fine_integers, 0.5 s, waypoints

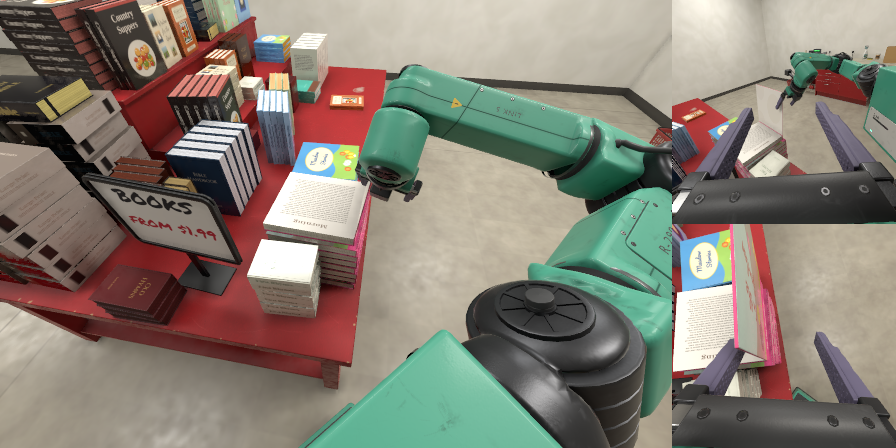R 390 -363 398, 39 -47 -79, -85 -51 -12, 80. L 395 97 620, -3 -100 -7, -100 3 1, 80. Camera 118 -45 752, 54 -38 -75, -58 -82 0
39044,-36346,39828,23928,-14224,9018,8000,39500,9689,61981,12408,-12690,11449,8000

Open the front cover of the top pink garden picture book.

33934,-41585,33892,21132,-18947,9279,8000,39329,9629,62036,12407,-12705,11470,8000
